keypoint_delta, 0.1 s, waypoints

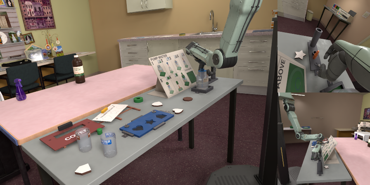R 451 404 1484, 1 99 14, 98 -3 19, 12, tips 22 34 128, 23 78 130, 8 52 89, -13 48 80. Base. Camera 458, -3 31 95, 100 9 0

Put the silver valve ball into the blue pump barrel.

R499509499505500501496501499t500500500i500500500m500500499r500500499 B500500500
